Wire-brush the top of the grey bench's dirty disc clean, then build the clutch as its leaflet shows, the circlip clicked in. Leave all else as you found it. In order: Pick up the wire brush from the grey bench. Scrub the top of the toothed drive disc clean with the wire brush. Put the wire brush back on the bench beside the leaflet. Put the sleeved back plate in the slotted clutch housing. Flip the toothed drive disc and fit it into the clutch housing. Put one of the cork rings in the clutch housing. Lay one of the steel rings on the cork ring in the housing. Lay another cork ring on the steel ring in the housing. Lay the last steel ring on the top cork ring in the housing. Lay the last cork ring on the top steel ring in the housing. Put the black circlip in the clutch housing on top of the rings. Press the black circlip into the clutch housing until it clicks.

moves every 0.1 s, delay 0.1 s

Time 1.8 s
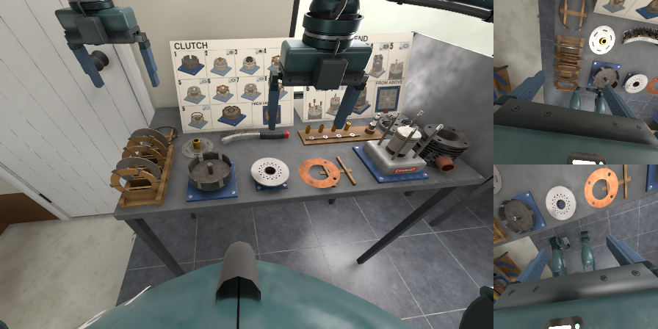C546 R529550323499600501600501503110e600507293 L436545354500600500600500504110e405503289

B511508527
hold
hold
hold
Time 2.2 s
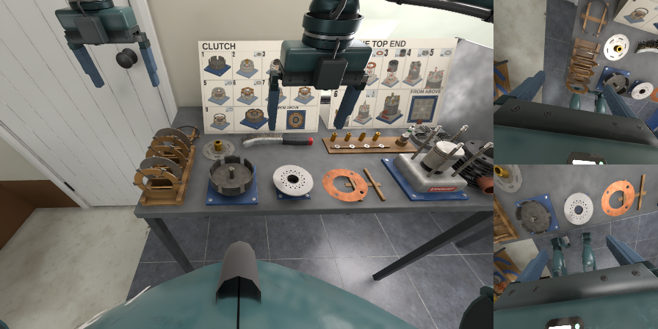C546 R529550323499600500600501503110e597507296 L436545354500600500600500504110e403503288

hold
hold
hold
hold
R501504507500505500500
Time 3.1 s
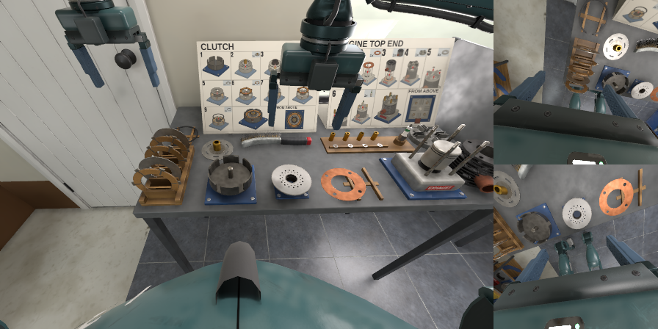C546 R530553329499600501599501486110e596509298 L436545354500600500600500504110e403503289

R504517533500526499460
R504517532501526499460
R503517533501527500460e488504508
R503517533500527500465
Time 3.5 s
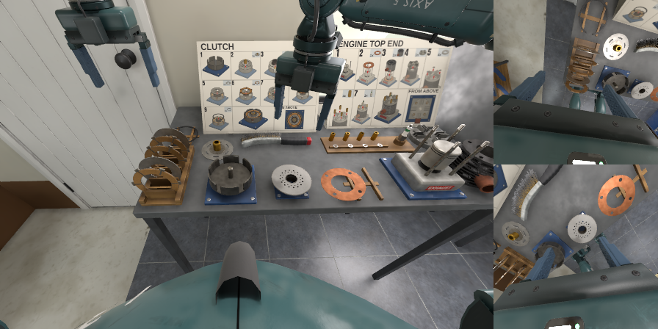C546 R531561344500600500585500448080e592512302 L436545354500600501600500504110e403503289

R503517533501526500500
R503518532501526500500
R504517533501526500500
R503517533501526500500
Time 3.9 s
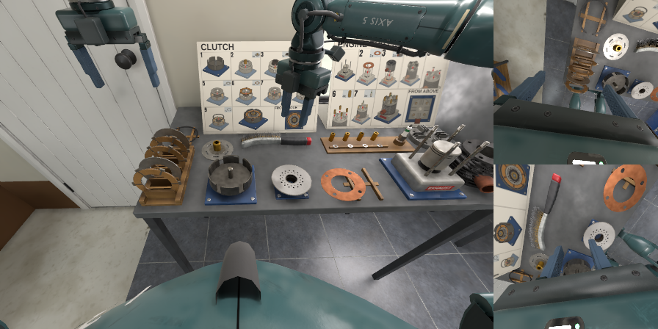C546 R533570360500600500553500415045e583517307 L436545354500600501600500504110e403503289

R503517532500526500500
R503517532500526500500
R503517531501525500500
R502521526501521500500
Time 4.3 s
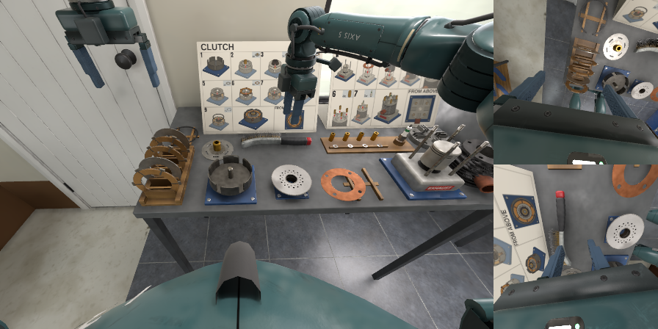C546 R535577373500600499520499402045e575522311 L436545354500600501600500504110e403503289

R502525520501516500500
R501526511501509500500
R500523504
R500515501
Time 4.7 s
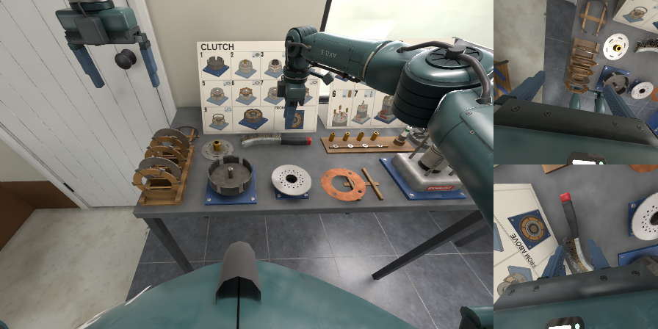C546 R536587382500600500495500400045e566529313 L436545354500600500600500504110e403503288

R500507500
hold
hold
hold
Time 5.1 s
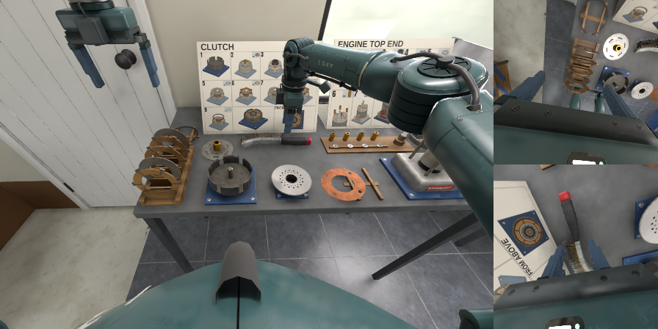C546 R536591382500600500495500400045e565531314 L436545354500600500600500504110e403503289

R501506500
R502514500
R502521500
R502525501
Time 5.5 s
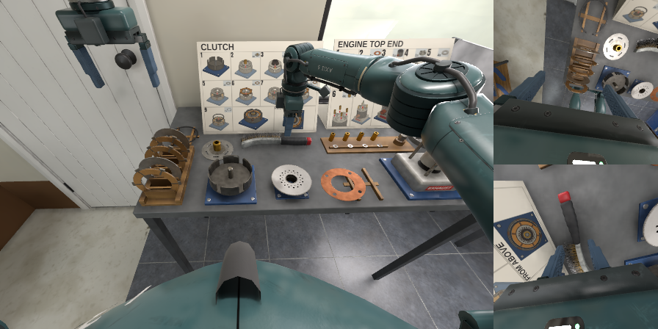C546 R536595382500600500495500400045e566533314 L436545354500600500600500504110e403503289

R501524501
R501521500
R501516500
R500513500500500500460
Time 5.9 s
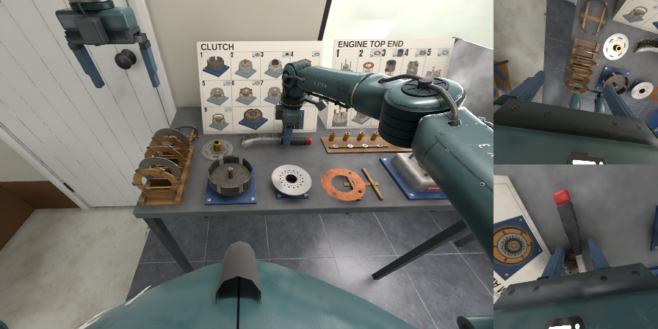C546 R537606382500600500495500400045e565539314 L436545354500600500600500504110e403503289

R500508500500500500460
R500503500500500500460
R500500500500500500466
hold
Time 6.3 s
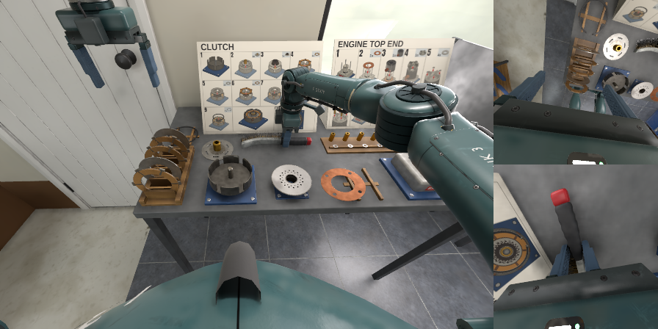C546 R537608382500600500495500400020e565540314 L436545354500600500600500504110e403503289

hold
R500498500
R500491500
R500483499499501500500
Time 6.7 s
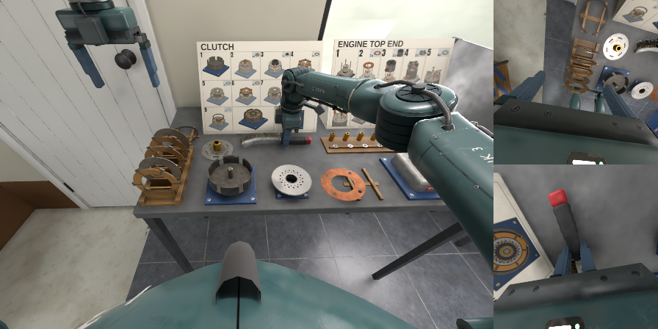C546 R537607382500600500495500400017e565540314 L436545354500600500600500504110e403503288

R498475492496505504500
R496472484493509509500
R494478476490514513500e528488495
R492486471488517516500e534494493
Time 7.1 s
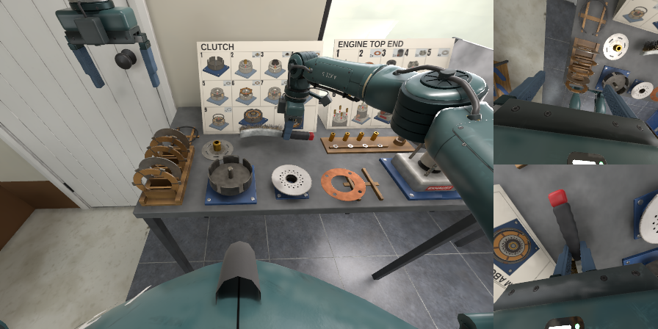C546 R535597377491599493486492401017e569535313 L436545354500600500600500504110e403503289

R491490469487518517500
R491490470487518517500
R491490470487518518500
R491490471486518518500
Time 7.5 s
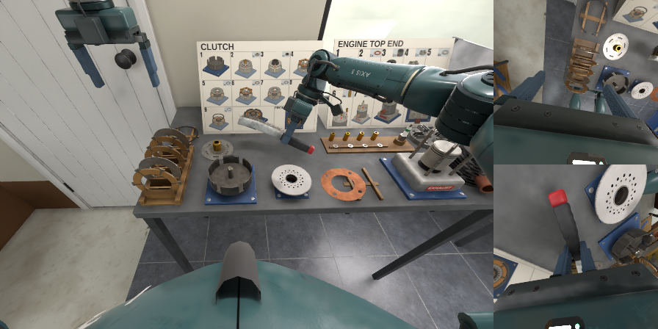C546 R531591362459589481463465414017e589535308 L436545354500600500600500504110e403503289

R492490471486519517500
R492489472487519517500
R492490472487518517500
R492492473487518517500
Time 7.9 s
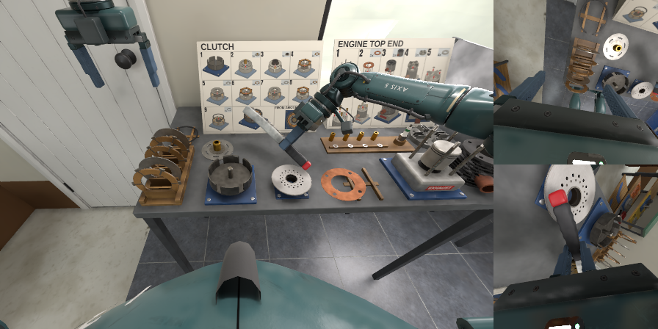C546 R527587350432571480454438436017e605540299 L436545354500600500600500504110e403503289

R493493473487518517500e532511472
R493494474487518518500e528511473
R493496474487518517500
R494498474487518517500
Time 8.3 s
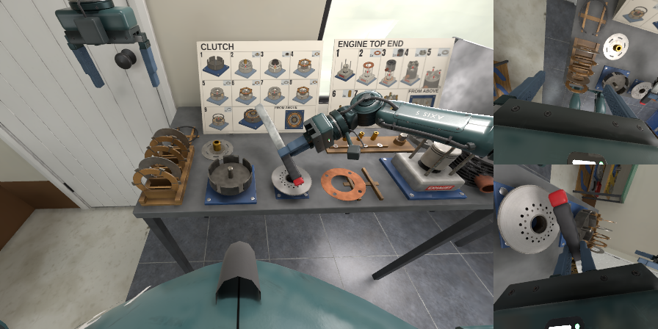C546 R524584339414550489458419460017e615544290 L436544354500600500600500504110e403503289

R495498475487518517500
R495499475487518517500
R495499476488517517500
R496500476488517517500
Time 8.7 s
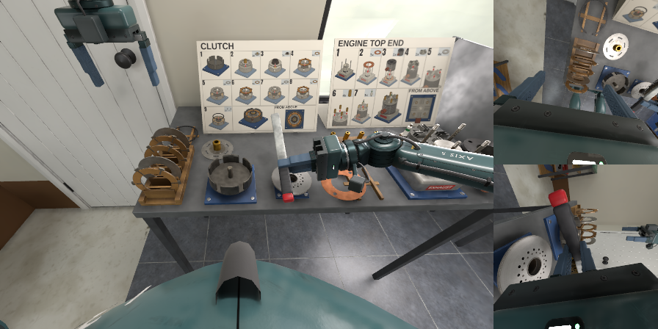C546 R522583328404526507474404487017e625550276 L436544354500600500600500504110e403503289

R497499478489517516500
R497499480489515515500
R498500482490514513500e504516475
R499500484491513512500e502517475
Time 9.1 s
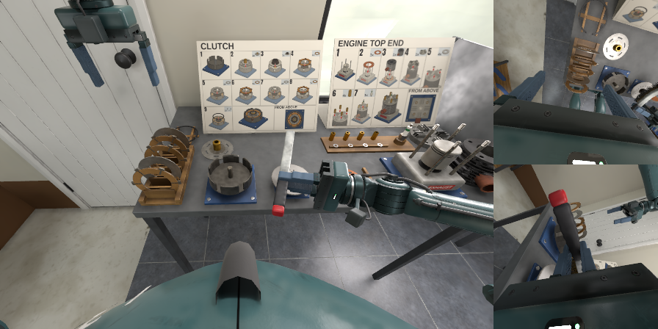C546 R520583319404506528496400508017e630558262 L436544354500600500600500504110e403503289

R499501486492511510500e500518477
R500501491495507507500
R500500496498503503500
R500500499500501501500
